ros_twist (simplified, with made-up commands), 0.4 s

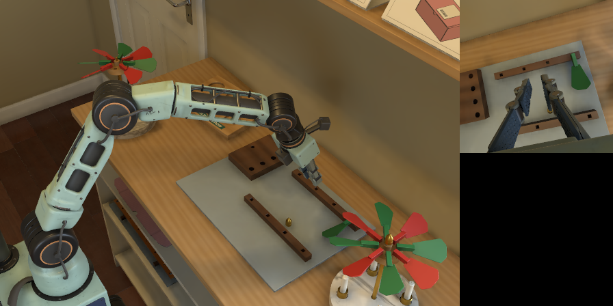R 660 -178 1003, 42 1 -91, 1 -100 0, 22. Base. Camera -91 -937 2019, 41 62 -67, 83 -56 -2

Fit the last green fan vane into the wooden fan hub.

twist: {linear: {x: 0.080, y: -0.192, z: -0.098}, angular: {x: -0.01, y: 0.01, z: -0.01}}
gripper: {position: 0.022}
cmd_vel: {linear: {x: 0.000, y: 0.000}, angular: {z: 0.000}}
